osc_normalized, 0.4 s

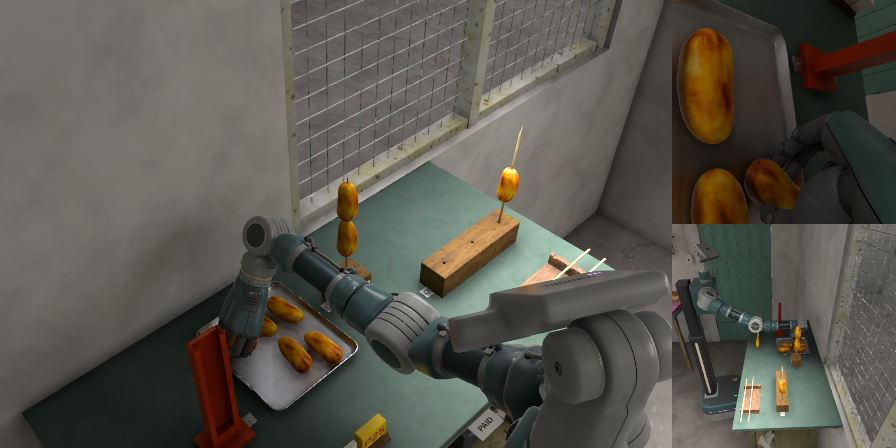R 677 -195 876, 37 9 -92, -54 83 -13, 29, tips 15 24 124, 24 69 125, 6 67 125, -10 40 64, -21 39 58. Base. Camera 20 372 1930, 45 -59 -67, -80 -60 0

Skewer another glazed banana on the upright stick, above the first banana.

[0.005, -0.002, 0.043, 0.000, 0.000, 0.000, 0.70, 0.000, 0.000, 0.000, 0.000, 0.000, 0.000, 0.000, -0.007, 0.000, 0.001, -0.001, -0.028, 0.005, 0.004, -0.016, 0.000, 0.000, 0.000]
